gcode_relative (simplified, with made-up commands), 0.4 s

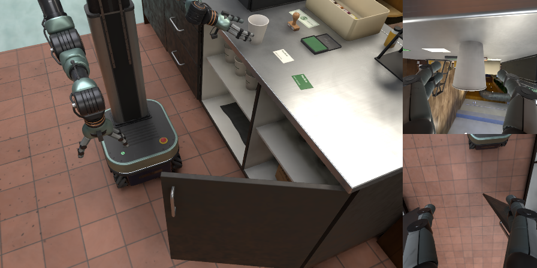R 587 -204 864, -9 -1 -100, 1 100 -1, 126, tips 0 -75 146, 12 74 147, -12 74 147. L 251 494 951, 17 90 -41, -98 19 0, 104, tips 0 61 146, 12 -61 147, -12 -60 147. Camera 1344 -199 1758, -59 27 -76, 40 92 2

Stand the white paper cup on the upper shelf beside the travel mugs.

T1 G91 G1 X-0.1 Y0.6 Z0.2
T2 G91 G1 X8.2 Y45.8 Z-7.6 A0.0 B0.0 C0.0 S78.6
T2 M100 (thumb) 0.0 -7.4 0.1
T2 M100 (index) 0.0 14.4 -0.1
T2 M100 (middle) 0.0 14.7 -0.1
